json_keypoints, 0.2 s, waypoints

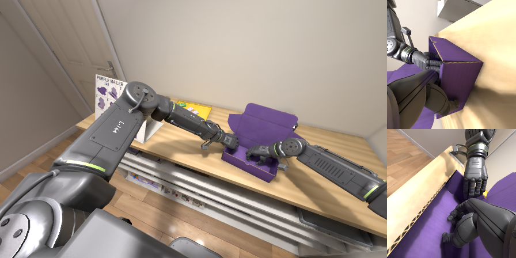R 553 -115 15, 1 0 -100, 29 96 0, 25, tips 12 20 104, 18 58 105, 3 59 105, -10 59 102, -23 61 91. L 599 11 36, 65 -8 -76, 16 99 4, 14, tips 12 -28 103, 17 -56 105, 2 -53 106, -10 -52 102, -22 -52 91. Base. Camera 125 30 567, 67 26 -70, 37 -93 0
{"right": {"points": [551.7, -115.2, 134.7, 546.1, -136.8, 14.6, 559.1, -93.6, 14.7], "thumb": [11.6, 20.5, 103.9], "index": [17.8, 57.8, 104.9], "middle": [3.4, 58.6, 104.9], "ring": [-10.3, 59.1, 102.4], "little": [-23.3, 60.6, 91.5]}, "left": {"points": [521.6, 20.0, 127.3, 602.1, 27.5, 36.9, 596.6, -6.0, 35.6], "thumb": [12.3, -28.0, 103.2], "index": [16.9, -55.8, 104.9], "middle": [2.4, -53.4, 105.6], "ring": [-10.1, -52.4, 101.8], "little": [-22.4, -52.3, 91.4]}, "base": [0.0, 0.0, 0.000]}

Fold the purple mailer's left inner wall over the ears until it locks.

{"right": {"points": [551.0, -118.0, 122.8, 542.1, -148.2, 2.9, 559.8, -88.6, 2.7], "thumb": [12.1, 5.1, 105.0], "index": [17.8, 59.7, 105.9], "middle": [3.5, 58.9, 105.4], "ring": [-10.3, 59.4, 102.4], "little": [-23.2, 60.4, 91.9]}, "left": {"points": [524.2, 17.5, 119.8, 603.3, 23.1, 29.2, 600.2, 3.4, 27.5], "thumb": [14.6, -36.6, 100.6], "index": [17.6, -50.0, 103.7], "middle": [3.4, -46.5, 103.6], "ring": [-10.2, -51.6, 101.7], "little": [-22.9, -51.5, 91.9]}, "base": [0.0, -0.1, 0.000]}
